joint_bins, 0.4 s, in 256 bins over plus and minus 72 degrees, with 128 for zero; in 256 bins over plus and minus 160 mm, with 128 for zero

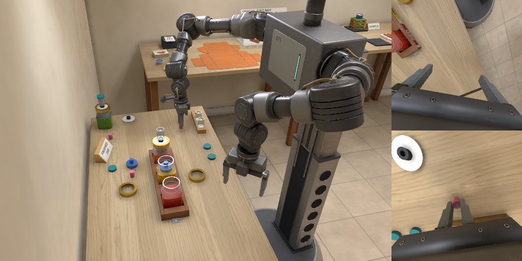R joints 82 49 -123 104 -52 -14 -33, 429 -369 908, 0 0 -100, -10 -100 0, 18. L joints 111 44 -126 125 -64 1 -151, 430 310 1093, 0 0 -100, -68 73 0, 110. Torso joints 906. Base. Camera 838 982 1832, -28 -77 -57, -94 33 1

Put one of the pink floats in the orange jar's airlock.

143 119 131 134 115 138 129 31 128 128 128 127 128 128 128 255 128 128 128 128
